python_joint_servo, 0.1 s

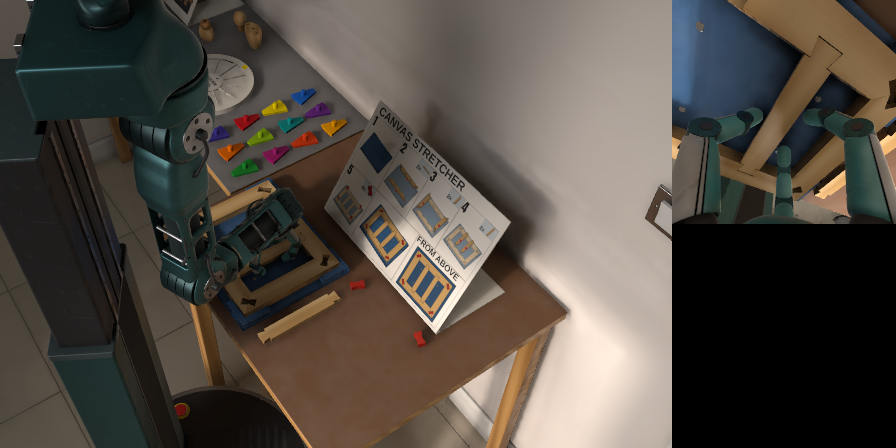R joints -52 -8 89 40 -70 101, 189 252 33, -1 1 -100, 51 -86 -1, 56, tips 0 -37 152, 30 17 152, -31 18 152. Torso joints 827. Base. Camera 244 -859 1457, 5 64 -76, 100 -8 0
arm.servo_j([-0.913, -0.142, 1.559, 0.704, -1.214, 1.759])
arm.gripper.move(0.056)
arm.move_thumb(0.000, -0.037, 0.152)
arm.move_index(0.030, 0.017, 0.152)
arm.move_middle(-0.031, 0.018, 0.152)
torso.move(0.827)
base.move(0.000, 0.000, 0.000)

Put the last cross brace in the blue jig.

arm.servo_j([-0.913, -0.147, 1.587, 0.698, -1.231, 1.775])
arm.move_index(0.031, 0.018, 0.152)
arm.move_middle(-0.031, 0.018, 0.153)
